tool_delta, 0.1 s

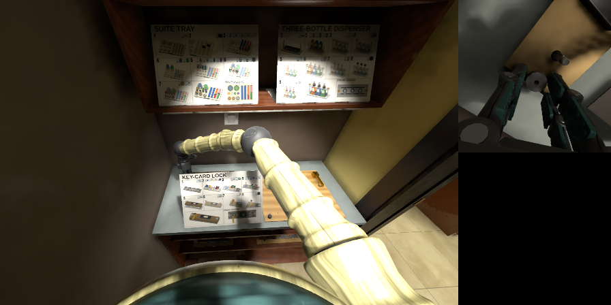R -272 778 672, 0 100 0, 45 0 -89, 32. Base. Camera 844, 0 65 76, 100 0 0

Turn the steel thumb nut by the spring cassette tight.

R502502499500500448500 B500500500
